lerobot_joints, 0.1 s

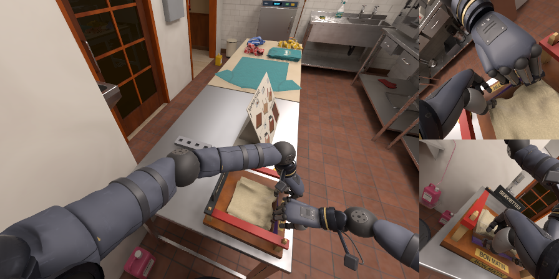R joints 40 65 -76 108 123 -33 -81, 387 -156 77, 4 34 -94, 12 93 34, 7, tips 15 31 124, 16 63 125, 7 43 74, -10 40 66, -21 39 59. L joints 63 -10 -83 54 77 -64 -38, 491 -171 78, 3 22 -97, 13 97 22, 8, tips 15 -30 124, 15 -63 125, 6 -43 74, -10 -40 66, -21 -39 60. Torso joints 795. Base. Head 14 45. Camera 129 20 689, 69 17 -71, 24 -97 0
{"right_j1.pos": 39.6, "right_j2.pos": 64.5, "right_j3.pos": -75.6, "right_j4.pos": 107.6, "right_j5.pos": 123.2, "right_j6.pos": -33.0, "right_j7.pos": -81.3, "right_grip.pos": 8, "right_thumb_x.pos": 15.0, "right_thumb_y.pos": 30.7, "right_thumb_z.pos": 124.1, "right_index_x.pos": 15.6, "right_index_y.pos": 62.7, "right_index_z.pos": 125.1, "right_middle_x.pos": 6.7, "right_middle_y.pos": 43.5, "right_middle_z.pos": 74.2, "right_ring_x.pos": -9.9, "right_ring_y.pos": 40.2, "right_ring_z.pos": 66.1, "right_little_x.pos": -21.5, "right_little_y.pos": 39.5, "right_little_z.pos": 59.1, "left_j1.pos": 63.5, "left_j2.pos": -9.5, "left_j3.pos": -82.6, "left_j4.pos": 54.0, "left_j5.pos": 76.8, "left_j6.pos": -64.4, "left_j7.pos": -38.4, "left_grip.pos": 9, "left_thumb_x.pos": 15.2, "left_thumb_y.pos": -30.2, "left_thumb_z.pos": 124.0, "left_index_x.pos": 15.1, "left_index_y.pos": -63.4, "left_index_z.pos": 125.3, "left_middle_x.pos": 6.3, "left_middle_y.pos": -43.5, "left_middle_z.pos": 73.9, "left_ring_x.pos": -9.8, "left_ring_y.pos": -40.2, "left_ring_z.pos": 66.0, "left_little_x.pos": -21.0, "left_little_y.pos": -39.1, "left_little_z.pos": 59.6, "t1.pos": 794.8, "forward.pos": 0.0, "left.pos": 0.0, "turn_left.pos": 0.0, "pan.pos": 14.0, "tilt.pos": 44.9}

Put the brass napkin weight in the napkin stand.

{"right_j1.pos": 40.0, "right_j2.pos": 66.3, "right_j3.pos": -75.3, "right_j4.pos": 108.8, "right_j5.pos": 123.5, "right_j6.pos": -33.6, "right_j7.pos": -81.1, "right_grip.pos": 8, "right_thumb_x.pos": 15.0, "right_thumb_y.pos": 30.8, "right_thumb_z.pos": 124.1, "right_index_x.pos": 15.5, "right_index_y.pos": 62.5, "right_index_z.pos": 125.1, "right_middle_x.pos": 6.7, "right_middle_y.pos": 43.4, "right_middle_z.pos": 74.2, "right_ring_x.pos": -9.9, "right_ring_y.pos": 40.2, "right_ring_z.pos": 66.2, "right_little_x.pos": -21.3, "right_little_y.pos": 39.4, "right_little_z.pos": 58.5, "left_j1.pos": 65.4, "left_j2.pos": -9.1, "left_j3.pos": -85.0, "left_j4.pos": 54.6, "left_j5.pos": 81.3, "left_j6.pos": -61.8, "left_j7.pos": -38.3, "left_grip.pos": 9, "left_thumb_x.pos": 15.2, "left_thumb_y.pos": -30.2, "left_thumb_z.pos": 123.9, "left_index_x.pos": 14.9, "left_index_y.pos": -63.2, "left_index_z.pos": 125.3, "left_middle_x.pos": 6.2, "left_middle_y.pos": -43.5, "left_middle_z.pos": 74.0, "left_ring_x.pos": -9.9, "left_ring_y.pos": -40.1, "left_ring_z.pos": 65.9, "left_little_x.pos": -21.6, "left_little_y.pos": -39.2, "left_little_z.pos": 59.1, "t1.pos": 795.6, "forward.pos": 0.0, "left.pos": 0.0, "turn_left.pos": 0.0, "pan.pos": 13.9, "tilt.pos": 44.9}
